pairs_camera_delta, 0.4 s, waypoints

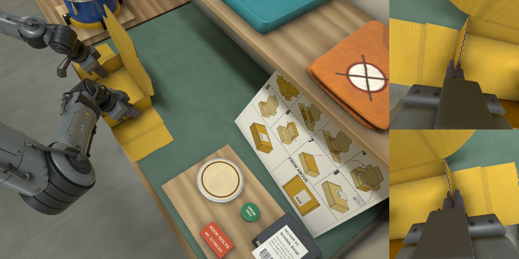R -201 -60 975, 45 17 88, 54 73 -42, 7. L -337 -209 1068, 29 30 91, 56 72 -42, 2. Base. Camera 1638, -1 -50 -87

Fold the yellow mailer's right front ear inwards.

R: position x=-23 y=+23 z=+5 rotation rx=-0.4 ry=-0.4 rz=-1.9 grip=-7 | L: position x=-27 y=+20 z=-3 rotation rx=+0.0 ry=-0.9 rz=-0.8 grip=-2 | base forward=+0 left=+0 turn_left=+0.0
